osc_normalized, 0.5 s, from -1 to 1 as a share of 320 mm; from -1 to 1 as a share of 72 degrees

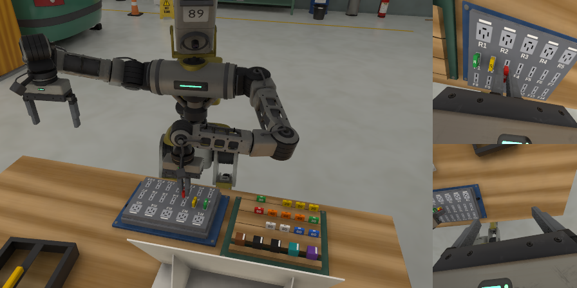R 400 -330 315, 0 0 -100, 0 -100 0, 110. L 389 24 90, 0 0 -100, -8 -100 0, 8. Base. Camera 1177 208 790, -83 -9 -55, -12 99 1

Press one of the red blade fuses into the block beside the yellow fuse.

[0.000, 0.000, 0.000, 0.000, 0.000, 0.000, -1.00, 0.002, -0.010, -0.038, 0.001, 0.002, -0.020, 1.00, 0.000, 0.000, 0.000]
